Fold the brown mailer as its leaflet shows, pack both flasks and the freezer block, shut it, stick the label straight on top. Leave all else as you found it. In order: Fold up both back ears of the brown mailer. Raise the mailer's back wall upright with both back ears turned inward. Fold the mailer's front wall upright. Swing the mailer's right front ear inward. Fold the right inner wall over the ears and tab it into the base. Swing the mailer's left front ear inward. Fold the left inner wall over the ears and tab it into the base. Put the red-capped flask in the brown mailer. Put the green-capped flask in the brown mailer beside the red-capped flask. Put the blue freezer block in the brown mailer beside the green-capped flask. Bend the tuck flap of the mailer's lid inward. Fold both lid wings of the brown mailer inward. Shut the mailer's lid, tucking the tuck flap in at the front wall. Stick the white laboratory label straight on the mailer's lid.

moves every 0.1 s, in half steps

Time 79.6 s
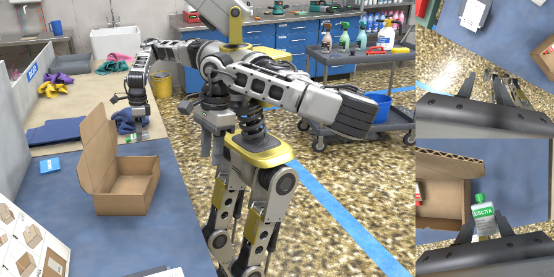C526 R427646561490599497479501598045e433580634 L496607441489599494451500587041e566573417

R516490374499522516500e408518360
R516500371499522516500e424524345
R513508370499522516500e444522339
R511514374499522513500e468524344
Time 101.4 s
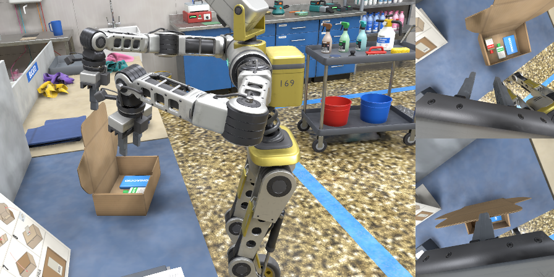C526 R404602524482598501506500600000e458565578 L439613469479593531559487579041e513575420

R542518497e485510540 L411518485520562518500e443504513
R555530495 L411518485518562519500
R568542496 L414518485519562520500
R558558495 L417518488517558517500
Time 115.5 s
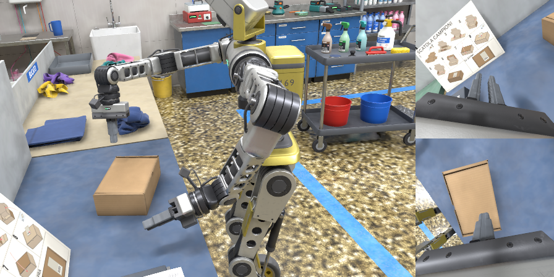C526 R414632525499598482400500505000e453585595 L456649432407530479509573567016e530568419

R500500500 L602508433446502504500
L602508433446502504500
L601508431448502503500
L598508430449502504505
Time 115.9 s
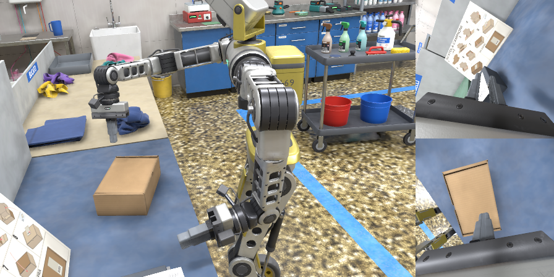C526 R414632525499598482400500505000e453585595 L478650418406518472509594533019e529569419

L585514433449502504500
L564524438453500504500
L519532457472500503500
L481536477
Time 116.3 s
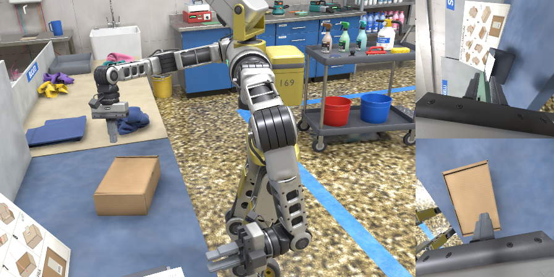C526 R414632525499598482400500505000e453585595 L491655405405507470507600502024e529580419

L475524489
hold
hold
hold
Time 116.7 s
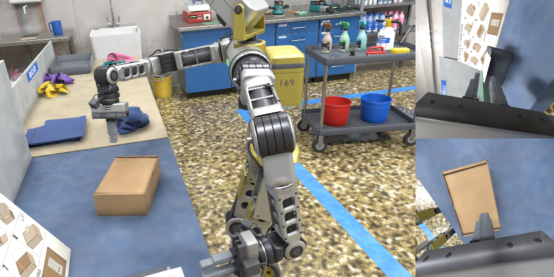C526 R414632525499598482400500505000e453585595 L488658404405507469507600502024e529583419

L478508493
L457514489
L450510484
L451504483
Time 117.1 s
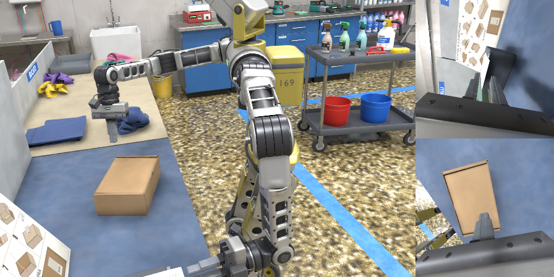C526 R414632525499598482400500505000e453585595 L480660401405507469506600502024e528584419

L462500488
L475500493500500500476
L489500495
hold
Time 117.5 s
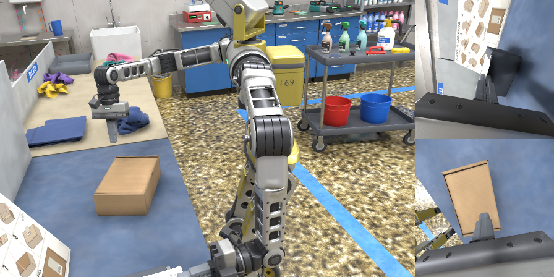C526 R414632525499598482400500505000e453585595 L475660400405507469506600502000e527584419

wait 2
L501496502
L506490501
L515480504
L526468509
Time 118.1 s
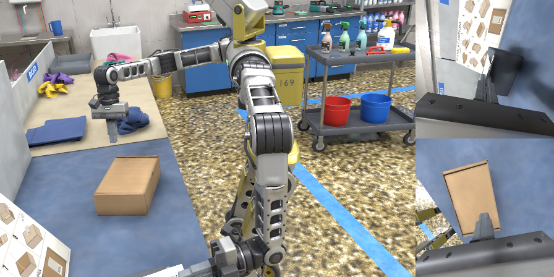C526 R414632525499598482400500505000e453585595 L477658400405507469507600502000e528582419

L533456511
L539448517
L535440532500504500500e511442502
L522442548500508500500e515444504
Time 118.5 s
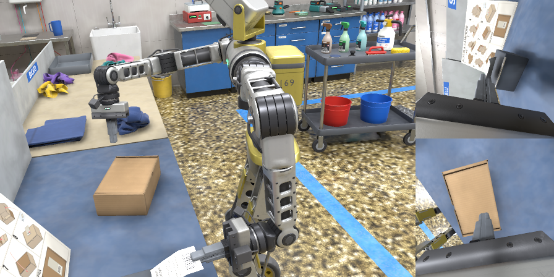C526 R414632525499598482400500505000e453585595 L484647405405507470507600502000e530571419

L487464578500510500500
L455488603500510500500
L438500613500510500500
L436502617500512500500
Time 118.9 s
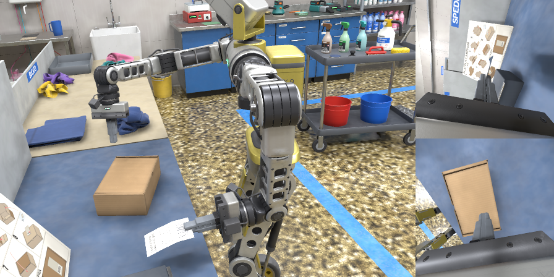C526 R414632525499598482400500505000e453585595 L477642425403508476508600502000e530568419

L439500617500512500500
L439500617500512500500
L437500616500512497500
L437500616500512497500
